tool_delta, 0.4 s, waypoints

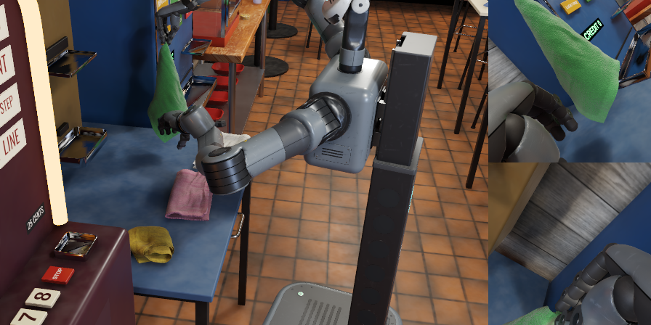R -228 565 1820, -13 99 4, -94 -14 31, 0, tips 17 37 124, 24 53 125, 6 50 126, -13 48 121. L -181 808 1613, -22 91 35, 46 41 -79, 46, tips 17 -16 123, 26 -78 125, 6 -78 125, -15 -79 121. Base. Camera 1705, 2 48 88, 100 -3 0

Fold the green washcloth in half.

R501500499500500500501t505537481i498479490m500487493r500500500 L500500501500500500501t500500500i500499500m500500500r500500500 B500500500
